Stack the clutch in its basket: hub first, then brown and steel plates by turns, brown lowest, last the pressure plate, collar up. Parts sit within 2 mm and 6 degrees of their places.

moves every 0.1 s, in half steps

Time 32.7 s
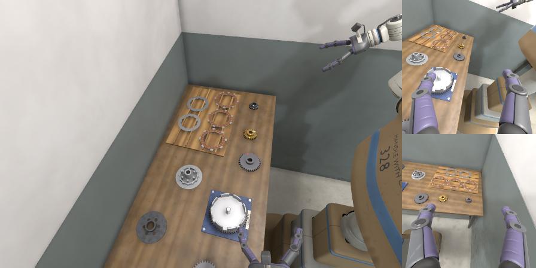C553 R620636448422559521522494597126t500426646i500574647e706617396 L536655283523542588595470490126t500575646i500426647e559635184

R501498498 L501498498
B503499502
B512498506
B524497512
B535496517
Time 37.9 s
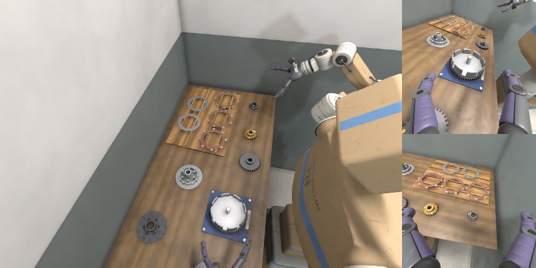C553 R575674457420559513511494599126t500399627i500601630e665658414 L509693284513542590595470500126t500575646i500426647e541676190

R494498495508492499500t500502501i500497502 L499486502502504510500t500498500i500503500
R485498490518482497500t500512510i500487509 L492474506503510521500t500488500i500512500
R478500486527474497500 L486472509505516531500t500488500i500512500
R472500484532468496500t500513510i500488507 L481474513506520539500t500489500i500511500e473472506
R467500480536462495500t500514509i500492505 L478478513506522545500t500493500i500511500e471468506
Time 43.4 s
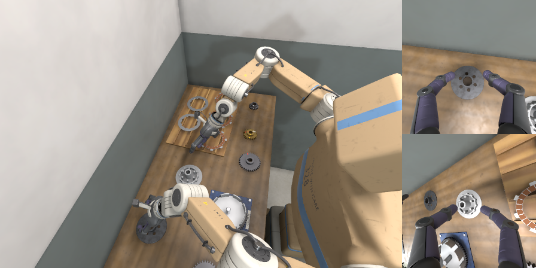C553 R483691375447583481544546577044t500469646i500530646e554627429 L438694306438578509511497599055t500536646i500465647e515620260

R478508465533454510500 L500550497e486554504
R478512465535452509500 L503544497e490544502
R478514465535452509500 L503530497e495530503
R479516466533452510500 L504514498
R481516467531454511500
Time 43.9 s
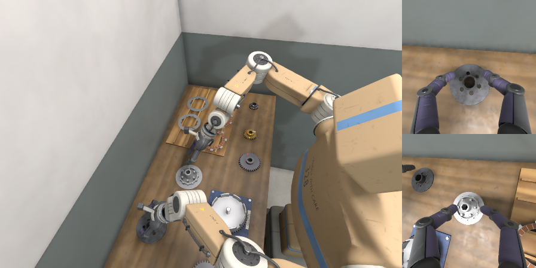C553 R477694367448584484506523597044t500469646i500530646e546625419 L438704306436577508513500599055t500536646i500465647e513628260

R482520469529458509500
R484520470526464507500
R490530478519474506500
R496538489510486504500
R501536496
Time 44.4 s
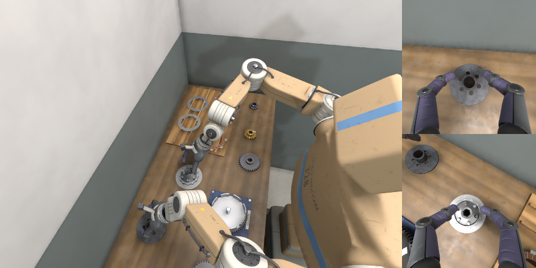C553 R473703361448584486474500596044t500469646i500530646e541628412 L438704306436577508513500599055t500536646i500465647e513628260

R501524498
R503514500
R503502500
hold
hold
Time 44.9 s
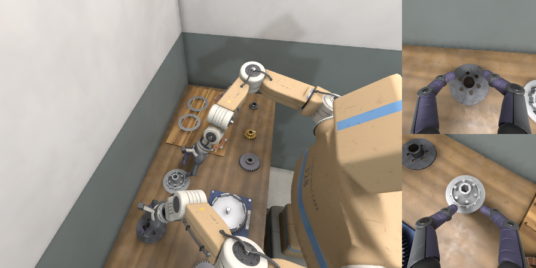C553 R472707361448584486474500596044t500469646i500530646e540630412 L438704306436577508513500599055t500536646i500465647e513628260

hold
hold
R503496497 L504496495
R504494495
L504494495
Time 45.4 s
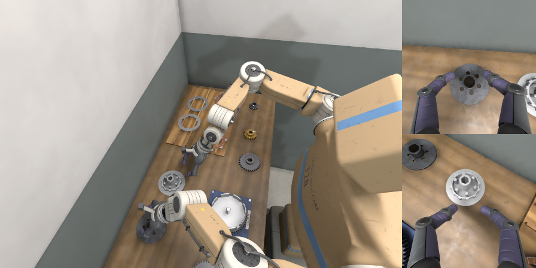C553 R472707360448584486474500596044t500469646i500530646e540630412 L438704306436577508513500599055t500536646i500465647e513628259

hold
hold
hold
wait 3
R494482495
R481472489
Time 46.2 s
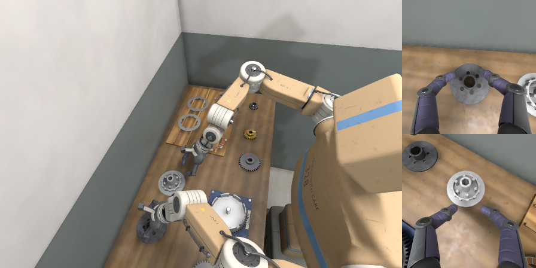C553 R471704360447584486474500596044t500469646i500530646e540629411 L438703306436577508513500599055t500536646i500465647e513628259

R457482479
R441500473
R443508471
R451508474
R468506482
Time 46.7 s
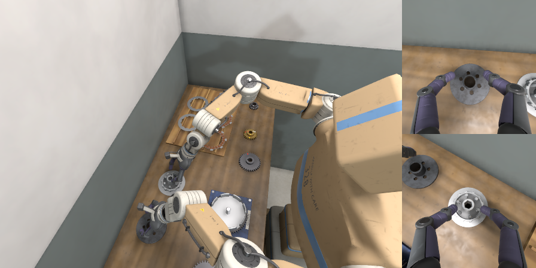C553 R457705353448584486474500596044t500469646i500530646e534631399 L438703306436577508513500599055t500536646i500465647e513628259

R481502489
R491500495
hold
hold
hold
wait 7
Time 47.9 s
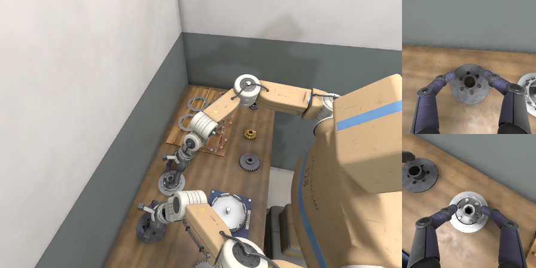C553 R455706353448584486474500596044t500469646i500530646e533632396 L438703306436577508513500599055t500536646i500465647e513628259

R504512501
R504524501
R504530501
R503526500
R504522498
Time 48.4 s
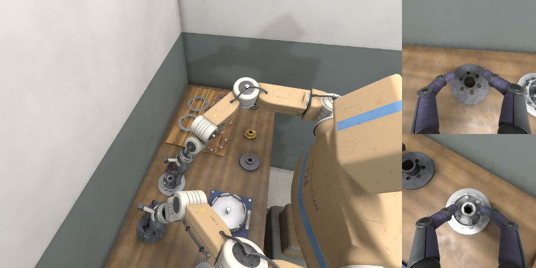C553 R456711353448584486474500596044t500469646i500530646e533636396 L438703306436577508513500599055t500536646i500465647e513628259

R504510498
R503504500
R503500500
hold
hold
Rt500504500i500495500
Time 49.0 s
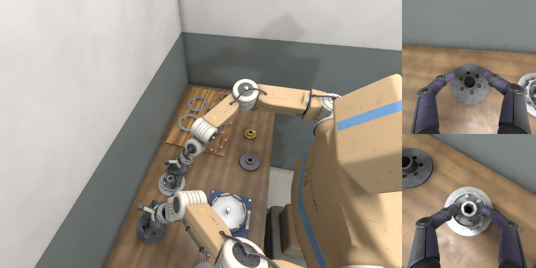C553 R456714353448584486474500596044t500470646i500530646e533637396 L438703306436577508513500599055t500536646i500465647e513628259

hold
Rt500504500
Rt500504500i500495500
Rt500504500i500495500
Rt500504500
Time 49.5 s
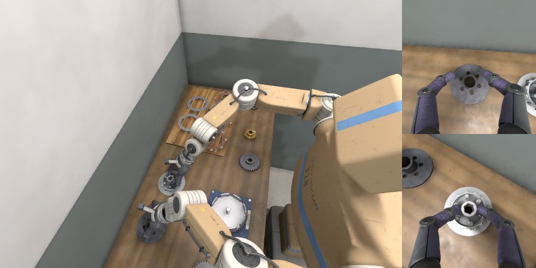C553 R456714353448584486474500596030t500476646i500523646e533637396 L438703306436577508513500599055t500536646i500465647e513628259

Rt500504500i500495500
Rt500504500i500500501
Rt500504499i500493498
Rt500512496i500481493
Rt500519491i500469485
Rt500521490i500468484
Rt500522490i500467484
Rt500522491
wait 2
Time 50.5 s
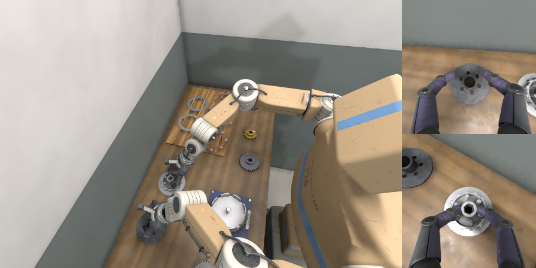C553 R456714353448584486474500596023t500480645i500520646e533637396 L438703306436577508513500599055t500536646i500465647e513628259

hold
hold
R503494500
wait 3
R505476497
R511454494500496500500
R530442484500488500500
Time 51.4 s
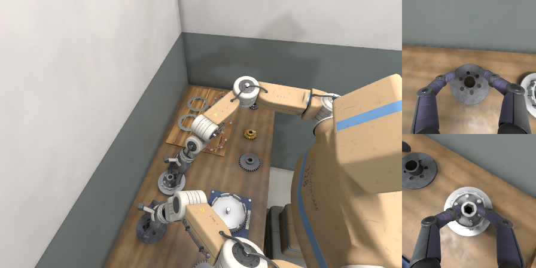C553 R457709352448584485472500596023t500480645i500520646e533634397 L438703306436577508513500599055t500536646i500465647e513628259

R550438472500480500500
R568438461500472500500
R578442456500466500500
R579452455501464498500
R578460453501464498500
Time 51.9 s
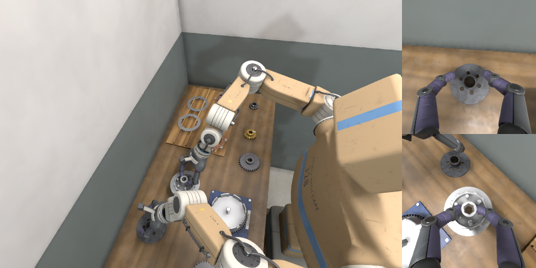C553 R473696343453584473449499586023t500480645i500520646e538624404 L438703306436577508513500599055t500536646i500465647e513628259

R576466452498462499500
R578472453498462499500
R578478453500462500500
R580484453501462498500
R583488450500462497500e503488497
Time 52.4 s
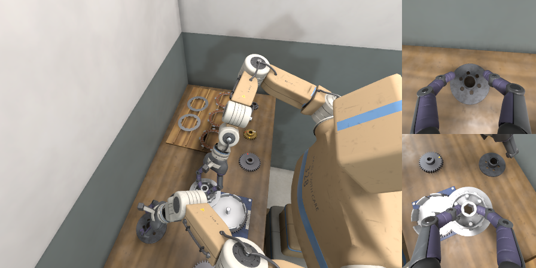C553 R495690329466584458422499562023t500480645i500520646e540620408 L438703306436577508513500599055t500536646i500465647e513628259

R584490449500464497500
R580494450500468500500
R572500457500474500500
R556508466498482499500
R541516474498488499500
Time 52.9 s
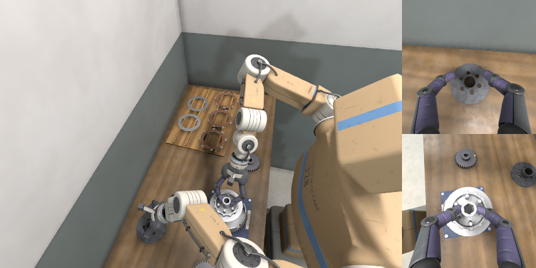C553 R513691318477584451409500542023t500480645i500520646e540619405 L438703306436577508513500599055t500536646i500465647e513628259

R522520487500494500500
R510518495
R503510500
R503500500
hold
hold
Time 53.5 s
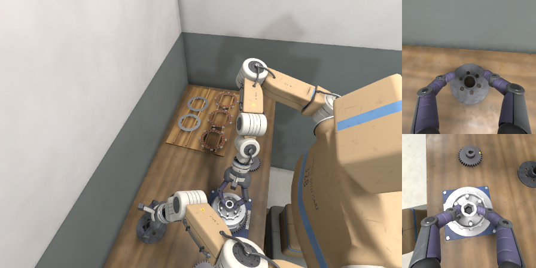C553 R515695317478584450409500540023t500480645i500520646e538621404 L438703306436577508513500599055t500536646i500465647e513628259

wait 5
R501498498
hold
hold
hold
hold
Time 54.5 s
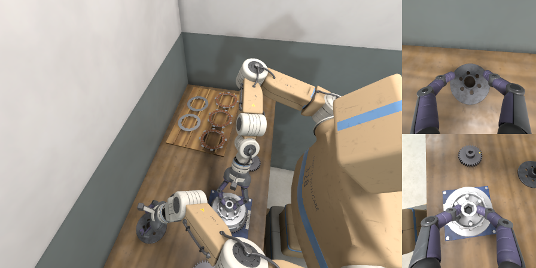C553 R515695317478584451409500540023t500480645i500520646e538622403 L438703306436577508513500599055t500536646i500465647e513628259

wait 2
R502498501
R503502503
R503506503
R503506500
R503506500
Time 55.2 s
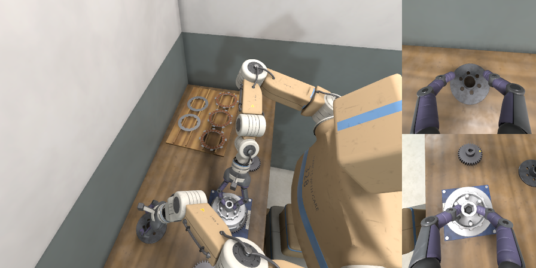C553 R515696317478584451409500540023t500480645i500520646e538623404 L438703306436577508513500599055t500536646i500465647e513628259

R503508500
R503508500
R501506498
R501506498
R503508500
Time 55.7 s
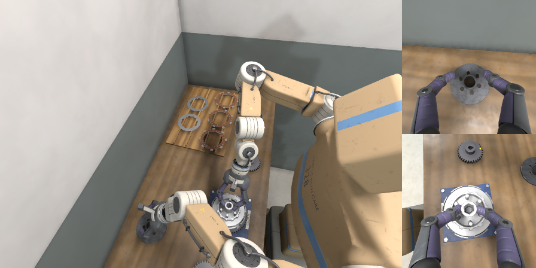C553 R515699317478584451409500540023t500480645i500520646e537625404 L438703306436577508513500599055t500536646i500465647e513628259

R503508500
R503508500
R503506500
R503506500
R503508500
